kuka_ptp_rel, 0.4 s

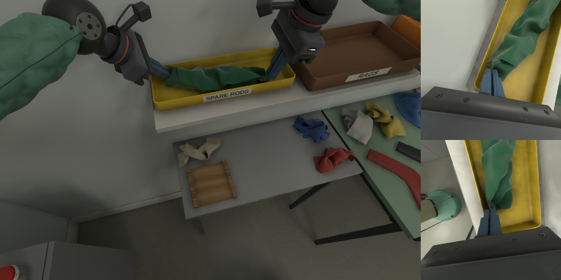R joints 79 33 -76 106 82 -86 -20, 762 -7 430, 9 22 -97, 100 1 10, 2. L joints 77 57 -78 102 96 -57 -44, 846 248 412, 29 -54 -79, -96 -17 -23, 2. Torso joints 845. Base. Camera 417 211 748, 52 -9 -85, -21 -98 -3

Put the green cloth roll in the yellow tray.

R: PTP_REL {A1 0.92, A2 -0.54, A3 -1.26, A4 -1.65, A5 2.10, A6 -2.16, A7 -0.59}
R: GRIP(5.8)
L: GRIP(0.0)
